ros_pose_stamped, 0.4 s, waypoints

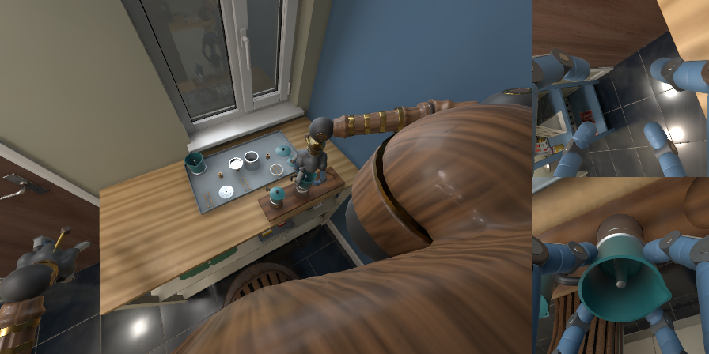R 409 -421 167, 0 0 -100, -94 -35 1, 73, tips 0 -45 178, 46 -1 178, -2 48 178, -47 0 178. L 560 577 155, 59 40 -70, 28 -92 -29, 90, tips 0 55 179, 54 0 179, 0 -55 179, -54 0 179. Base. Head -29 57. Camera 95 -34 859, 48 -26 -83, -48 -88 0
right_pose: {position: {x: 0.4089, y: -0.4214, z: 0.1673}, orientation: {x: 0.821, y: -0.571, z: -0.001, w: 0.003}}
right_gripper: {position: 0.0730}
right_thumb: {thumb_x: 0.0000, thumb_y: -0.0446, thumb_z: 0.1783}
right_index: {index_x: 0.0459, index_y: -0.0009, index_z: 0.1779}
right_middle: {middle_x: -0.0017, middle_y: 0.0480, middle_z: 0.1783}
right_ring: {ring_x: -0.0466, ring_y: -0.0004, ring_z: 0.1784}
left_pose: {position: {x: 0.5603, y: 0.5773, z: 0.1546}, orientation: {x: -0.920, y: -0.083, z: -0.335, w: 0.187}}
left_gripper: {position: 0.0898}
left_thumb: {thumb_x: 0.0000, thumb_y: 0.0549, thumb_z: 0.1787}
left_index: {index_x: 0.0544, index_y: 0.0000, index_z: 0.1786}
left_middle: {middle_x: 0.0000, middle_y: -0.0545, middle_z: 0.1787}
left_ring: {ring_x: -0.0543, ring_y: 0.0000, ring_z: 0.1786}
base: {forward: 0.0000, left: 0.0000, turn_left: 0.000}
head: {pan: -0.500, tilt: 0.986}

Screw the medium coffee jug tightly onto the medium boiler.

right_pose: {position: {x: 0.4086, y: -0.4205, z: 0.1487}, orientation: {x: 0.821, y: -0.571, z: -0.001, w: 0.002}}
right_gripper: {position: 0.0580}
right_thumb: {thumb_x: 0.0000, thumb_y: -0.0261, thumb_z: 0.1716}
right_index: {index_x: 0.0218, index_y: 0.0001, index_z: 0.1689}
right_middle: {middle_x: -0.0017, middle_y: 0.0210, middle_z: 0.1683}
right_ring: {ring_x: -0.0195, ring_y: -0.0001, ring_z: 0.1680}
left_pose: {position: {x: 0.5602, y: 0.5773, z: 0.1546}, orientation: {x: -0.920, y: -0.083, z: -0.335, w: 0.187}}
left_gripper: {position: 0.0899}
left_index: {index_x: 0.0542, index_y: 0.0000, index_z: 0.1782}
left_middle: {middle_x: 0.0000, middle_y: -0.0543, middle_z: 0.1791}
left_ring: {ring_x: -0.0541, ring_y: 0.0000, ring_z: 0.1782}
base: {forward: 0.0001, left: 0.0000, turn_left: 0.000}
